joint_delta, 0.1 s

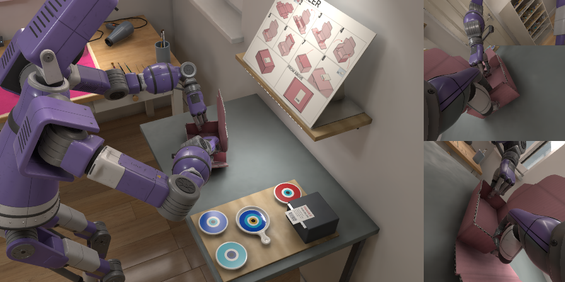R joints 79 37 -86 96 26 -34 26, 541 -33 815, 32 -1 -95, 58 79 19, 0, tips 16 42 106, 18 56 109, 6 46 61, -10 43 56. L joints 70 19 -24 49 78 -89 -102, 565 134 833, 13 -21 -97, 24 95 -18, 0, tips 15 -39 122, 16 -57 124, 7 -45 62, -10 -43 56. Torso joints 451. Base. Camera 45 -1029 1891, 33 67 -66, 90 -45 0

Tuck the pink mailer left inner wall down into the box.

R500494492480512513493500t505517490i504484489m500499502r500500501 L507490496459494511475500t501494498i501509497m500500500r500499500 T499 B500500500
